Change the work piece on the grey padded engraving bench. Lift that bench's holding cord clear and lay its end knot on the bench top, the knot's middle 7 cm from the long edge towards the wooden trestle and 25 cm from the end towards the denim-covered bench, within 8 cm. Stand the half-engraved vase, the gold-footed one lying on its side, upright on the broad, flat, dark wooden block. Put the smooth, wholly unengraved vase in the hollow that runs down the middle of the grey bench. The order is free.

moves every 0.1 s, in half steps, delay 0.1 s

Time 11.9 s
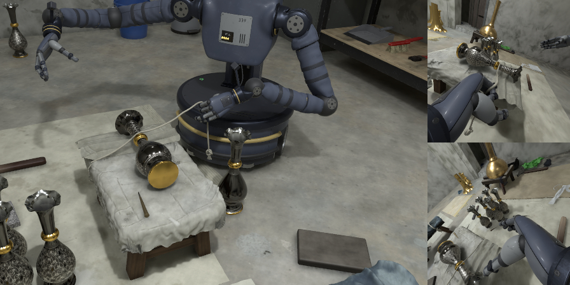C532 R374640592568554451432524431096t515488623i521606624m504606625r487607622l472604602e399627698 L494673597426557536549509587004t515483624i520464570m505464571r488422622l473420609e617675614

L494438479487498505500
L495446484489498506500e486496475
L497460487492498503500
L498476491496498501500
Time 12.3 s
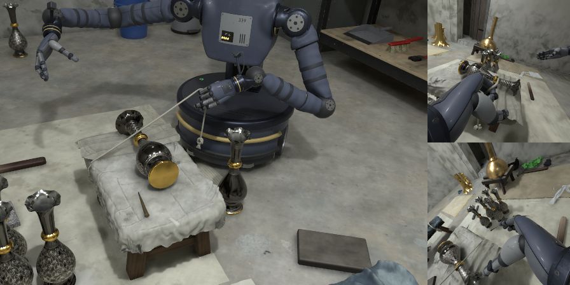C532 R374640592568554451432524431096t515488623i521606624m504606625r487607622l472604602e399627698 L493661593423557530547519586004t515483624i520464570m505464571r488422622l473420609e614675609

L498490494498498501500
hold
hold
hold
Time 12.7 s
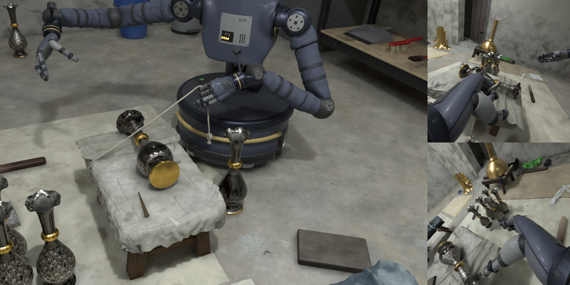C532 R374640592568554451432524431096t515488623i521606624m504606625r487607622l472604602e399627698 L493660592423557529547519586004t515483624i520464570m505464571r488422622l473420609e613675608

hold
L500502500
hold
hold
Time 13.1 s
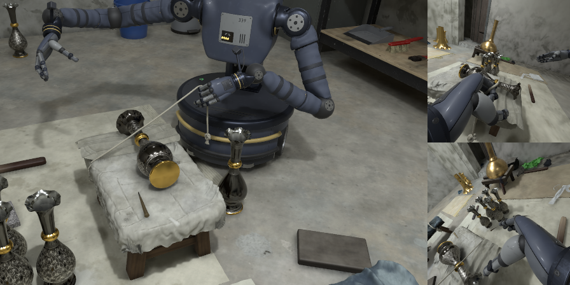C532 R374640592568554451432524431096t515488623i521606624m504606625r487607622l472604602e399627698 L493660592423557529547519586004t515483624i520464570m505464571r488422622l473420609e613675609

hold
hold
hold
hold
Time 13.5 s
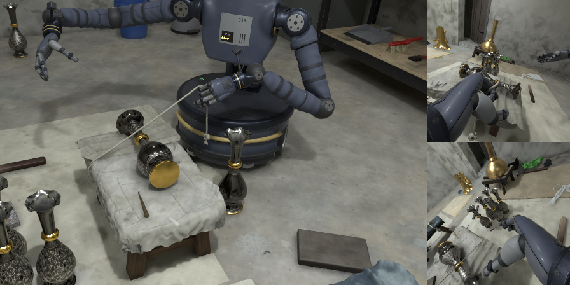C532 R374640592568554451432524431096t515488623i521606624m504606625r487607622l472604602e399627698 L493660592423557529547519586004t515483624i520464570m505464571r488422622l473420609e613675609

hold
hold
hold
hold
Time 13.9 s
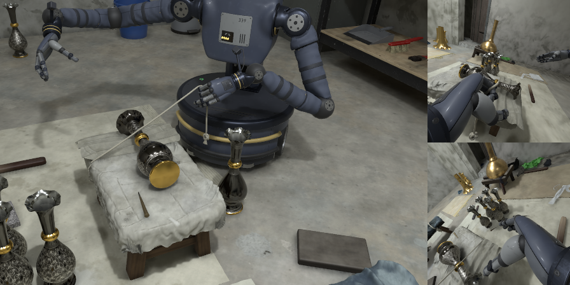C532 R374640592568554451432524431096t515488623i521606624m504606625r487607622l472604602e399627698 L493660592423557529547519586004t515483624i520464570m505464571r488422622l473420609e613675609

hold
hold
hold
hold
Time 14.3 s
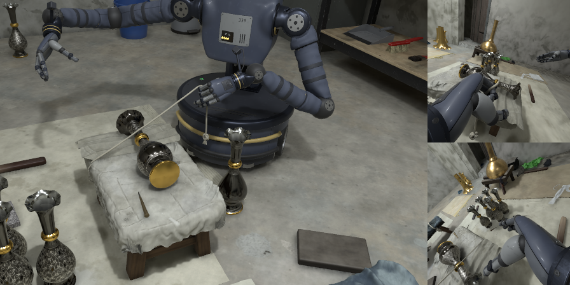C532 R374640592568554451432524431096t515488623i521606624m504606625r487607622l472604602e399627698 L493660592423557529547519586004t515483624i520464570m505464571r488422622l473420609e613675609

hold
hold
hold
hold
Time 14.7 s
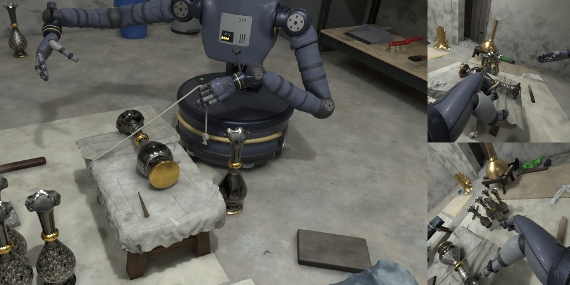C532 R374640592568554451432524431096t515488623i521606624m504606625r487607622l472604602e399627698 L493660592423557529547519586004t515483624i520464570m505464571r488422622l473420609e613675609

L496492495497498500500
L491480492496496498500
L485462484492494496500
L477444477489490496500
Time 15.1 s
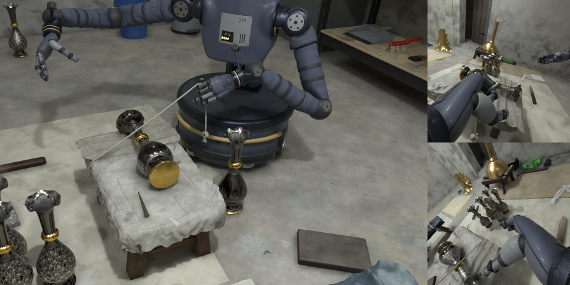C532 R374640592568554451432524431096t515488623i521606624m504606625r487607622l472604602e399627698 L491655590423559525545522587004t515483624i520464570m505464571r488422622l473420609e608675606

L471428469487486493500
L466418466485484491500e399478432
L464414464483484491500e398464428
L464416464481484492500e402450430
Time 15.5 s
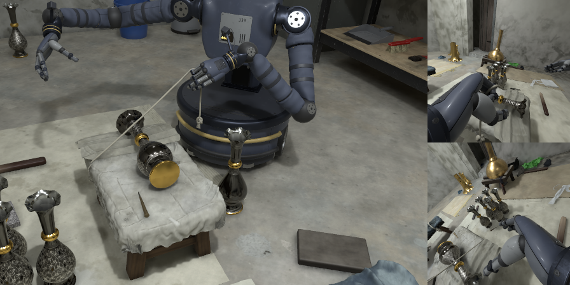C532 R374640592568554451432524431096t515488623i521606624m504606625r487607622l472604602e399627698 L484637583425565509536529588004t515483624i520464570m505464571r488422622l473420609e586671592

L462418464482484494500e422424416
L459422464482486494500e443398408
L456426460479486493500e445406429
L454430457478486494500e440426458
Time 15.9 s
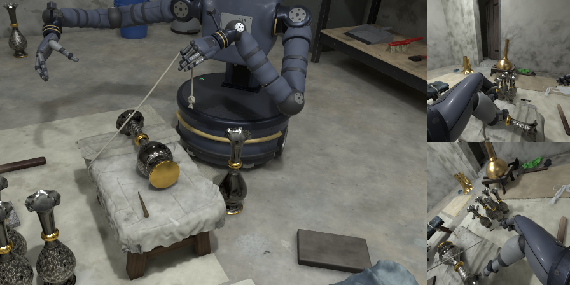C532 R374640592568554451432524431096t515488623i521606624m504606625r487607622l472604602e399627698 L475620574428569491528541587004t515483624i520464570m505464571r488422622l473420609e571652575

L450434455478488497500e443436473
L447438455476490498500
L443444453473490498500
L439448451472492499500
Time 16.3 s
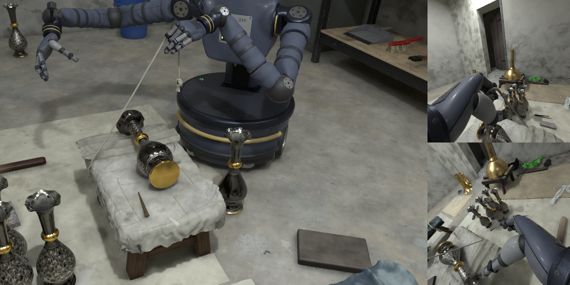C532 R374640592568554451432524431096t515488623i521606624m504606625r487607622l472604602e399627698 L463605563431567472522556580004t515483624i520464570m505464571r488422622l473420609e559639571

L435454449471494502500
L433456446470494503500e466458496
L431460445468494502500e474442490
L430462446468494502500e480418485
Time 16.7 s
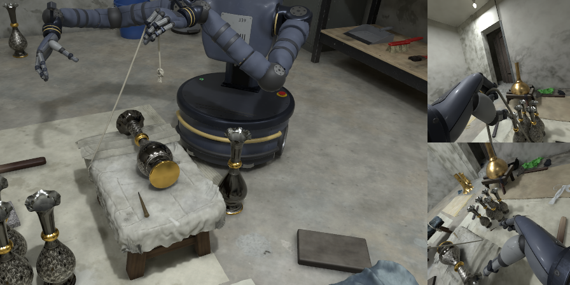C532 R374640592568554451432524431096t515488623i521606624m504606625r487607622l472604602e399627698 L448594551433558454518573566004t515483624i520464570m505464571r488422622l473420609e552627569

L430462446468494502500e480402488
L432464442468496502500e481400495
L435468436470500498500e477408503
L437474432475506494500e479412512
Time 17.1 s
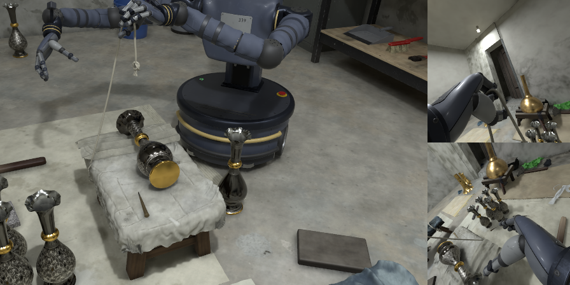C532 R374640592568554451432524431096t515488623i521606624m504606625r487607622l472604602e399627698 L433585538434546440516586548004t515483624i520464570m505464571r488422622l473420609e546606568

L442480429479510489500e476416518
L447486422480512485500e467436526
L452496423484516482500e462464530
L459510431488518481500e452492530
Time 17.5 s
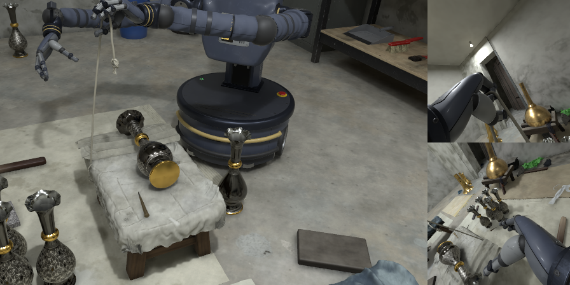C532 R374640592568554451432524431096t515488623i521606624m504606625r487607622l472604602e399627698 L421581522434543439529590532004t515483624i520464570m505464571r488422622l473420609e538592574

L467528445491514479500e455506533
L473550463494512479500
L480572480495510481500
L487588493497506480500
